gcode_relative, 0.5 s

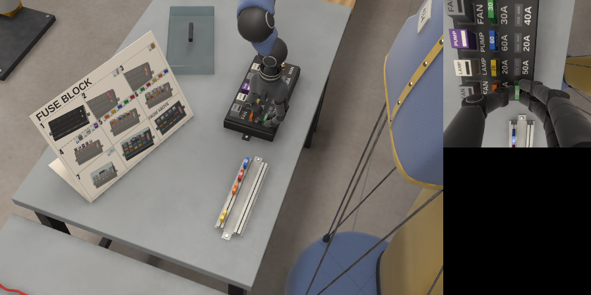R 426 -227 68, -1 0 -100, -95 30 1, 3, tips 0 -13 176, 15 12 178, -15 13 178. Base. Camera 462 737 1251, 6 -58 -81, -99 -10 0

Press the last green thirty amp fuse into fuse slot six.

G91 G1 X-0.5 Y0.6 Z0.2 A0.0 B0.0 C0.0 S10.0
M100 (thumb) 0.0 -22.1 8.9
M100 (index) 0.0 20.4 7.6
M100 (middle) 0.0 20.0 7.1
